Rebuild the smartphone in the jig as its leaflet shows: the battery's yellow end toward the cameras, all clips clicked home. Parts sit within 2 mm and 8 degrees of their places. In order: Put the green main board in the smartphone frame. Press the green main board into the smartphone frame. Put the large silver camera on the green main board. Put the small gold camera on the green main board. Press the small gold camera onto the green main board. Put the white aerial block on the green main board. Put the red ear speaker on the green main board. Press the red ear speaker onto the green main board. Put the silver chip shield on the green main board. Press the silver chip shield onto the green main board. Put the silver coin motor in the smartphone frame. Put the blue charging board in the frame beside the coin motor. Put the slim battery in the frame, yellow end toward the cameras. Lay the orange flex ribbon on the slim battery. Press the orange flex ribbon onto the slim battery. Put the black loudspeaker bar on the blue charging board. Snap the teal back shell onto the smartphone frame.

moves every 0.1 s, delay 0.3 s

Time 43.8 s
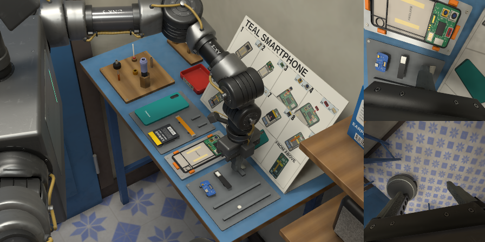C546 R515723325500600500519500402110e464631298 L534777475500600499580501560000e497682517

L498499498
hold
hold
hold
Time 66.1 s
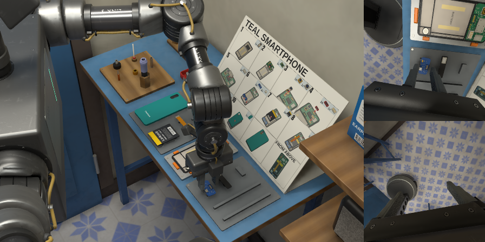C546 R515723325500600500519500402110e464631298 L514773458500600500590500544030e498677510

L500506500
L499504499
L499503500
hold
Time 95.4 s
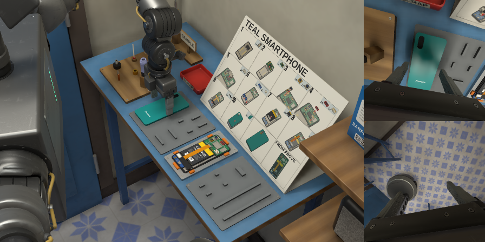C546 R515723325500600500519500402110e464631298 L481774534501600500554500416079e455677581

L500507500
L500504500
L500502500
hold
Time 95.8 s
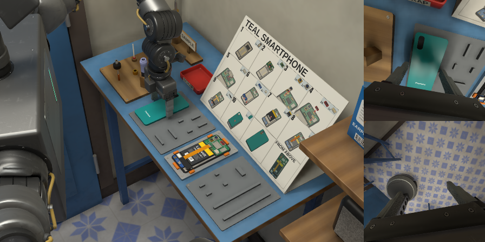C546 R515723325500600500519500402110e464631299 L481776534500600500554500416079e455678581

hold
L500500500499500500460
L500500500499500500460
L500500500500500500460
L500500500500500500460
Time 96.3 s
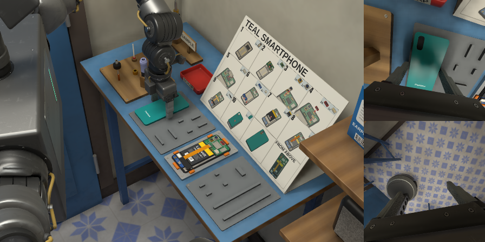C546 R515723325500600500519500402110e464631298 L481777534501600500554500416079e455679581

L500498500500500500490
L500491500500500500490
L501483499500500500490
L505482492
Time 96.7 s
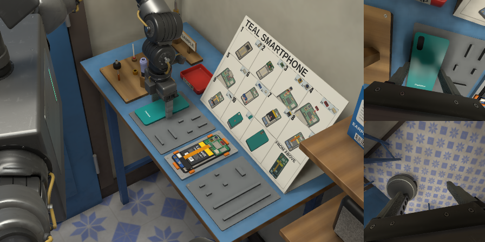C546 R515723326500600500519500402110e464631298 L481777534500600500554499416072e455679581

L510487483
L519491469e533492475
L526493460e542491465
L530495454e544494460
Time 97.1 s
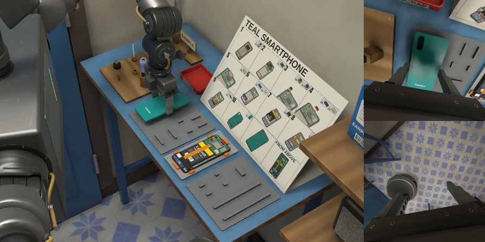C546 R515723326500600500519500402110e464631299 L482772533501600499554499416072e455676581

L530497453
L529500452
L530502453
L530505453
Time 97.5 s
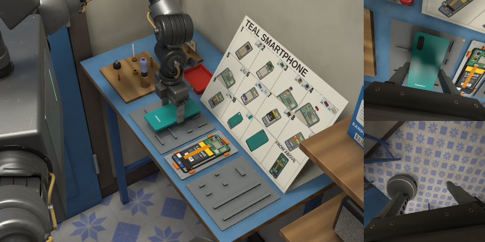C546 R515723325500600500519500402110e464631299 L491769519500600500554500416072e470673569

L528507456
L522508464
L516508474
L508506487
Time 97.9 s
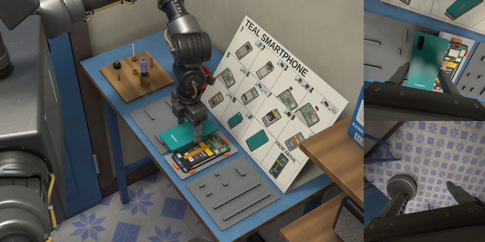C546 R515723326500600500519500402110e464631299 L503770500500600500554500416072e484675551

L503502496
hold
hold
hold
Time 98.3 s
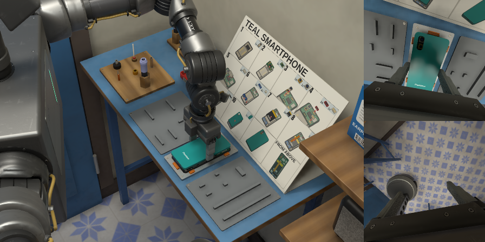C546 R515723325500600500519500402110e464631299 L510773489500600500554500416072e490678540

L500501500
L500503500
L499505500499500500500
L499507500
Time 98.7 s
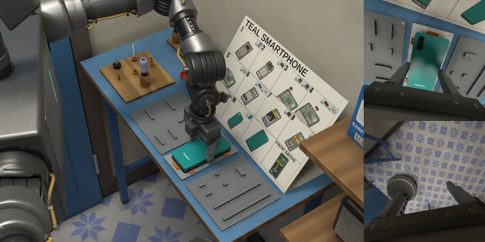C546 R515723325500600500519500402110e464631299 L511773489500600499554499416072e490678540

L499509501
L500511500e502504496
L500511500e502504496
L500514500
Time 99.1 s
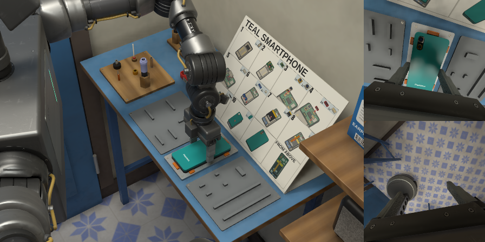C546 R515723325500600500519500402110e464631299 L510775489500600499554499416072e490680540

L500514500
L500513500
L500506500
L500500500
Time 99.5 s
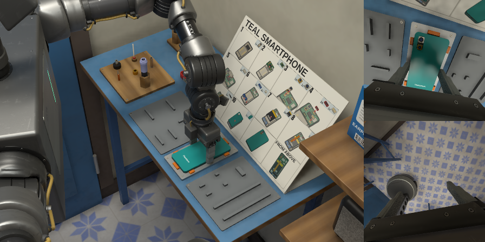C546 R515723325500600500519500402110e464631299 L510776489501600499554499416072e490679540

L500499500
hold
hold
hold
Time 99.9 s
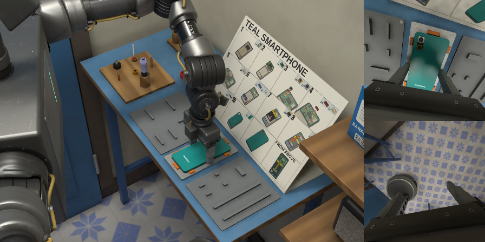C546 R515723325500600500519500402110e464631299 L510776489501600499554499416072e490680540

hold
L500499500500500500517
hold
hold
hold
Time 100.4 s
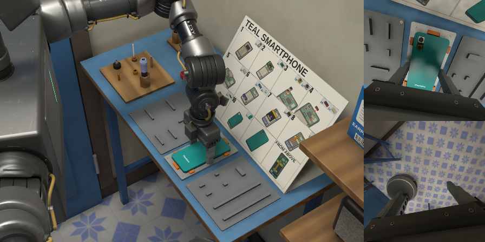C546 R515723325500600500519500402110e464631299 L510776489501600499554499416072e490679540

L500496500
L500488500
L496481498
L489477493
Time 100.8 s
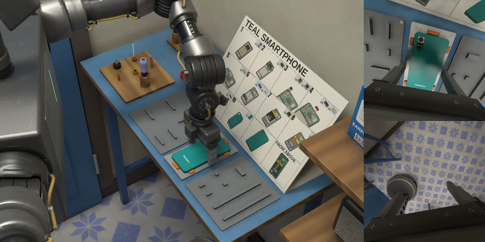C546 R515723325500600500519500402110e464631299 L511776489501600499554499416089e490679540

L478472487
L470464480e502465489
L463460476e502457483
L460460475501500501500e503461479
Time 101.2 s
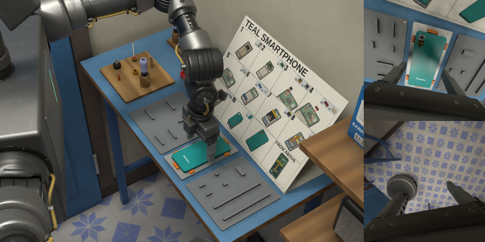C546 R515723326500600500519500402110e464631299 L509770488501600499554499416089e490675540

L463468477e502471480
L472478483e502480483
L482488490
L492494495
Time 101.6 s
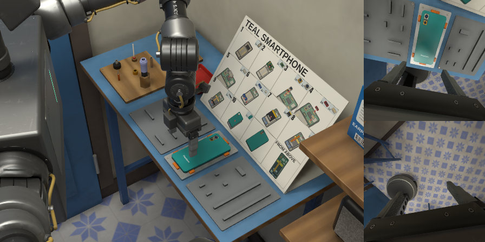C546 R515723325500600500519500402110e464631299 L495755479501600499554499416089e491661535

hold
hold
hold
hold
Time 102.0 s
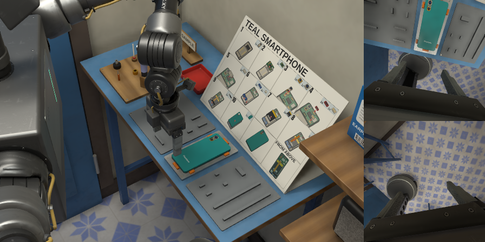C546 R515723325500600500519500402110e464631299 L487748474501600500554499416089e491655530

hold
hold
hold
hold
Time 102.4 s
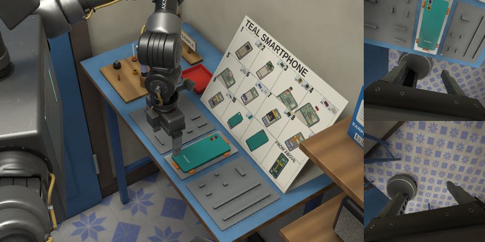C546 R515723325500600500519500402110e464631299 L487748474500600500554500416089e491655530

hold
hold
hold
hold
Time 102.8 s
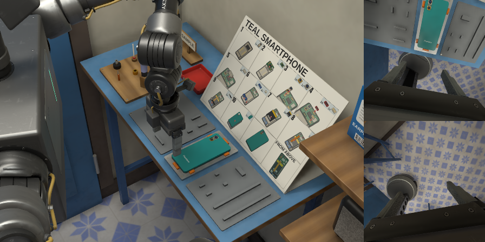C546 R515723325500600500519500402110e464631299 L487749474500600500554500416089e491655530

done
